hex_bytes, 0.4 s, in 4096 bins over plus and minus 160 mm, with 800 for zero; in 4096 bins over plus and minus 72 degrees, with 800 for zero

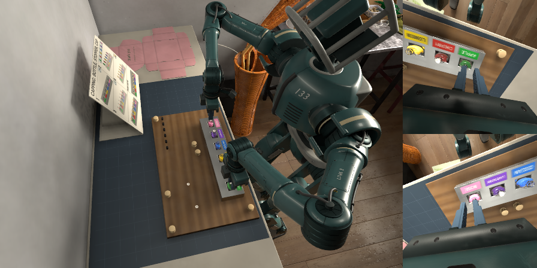R 41 824 764, 0 100 0, 11 0 -99, 16. L 112 825 437, 0 100 0, 29 0 -96, 16. Base. Camera 914, 0 78 62, 100 0 0

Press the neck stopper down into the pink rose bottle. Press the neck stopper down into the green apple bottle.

8037FA8B7800800800DBC8018088B7800800800D9F800800800
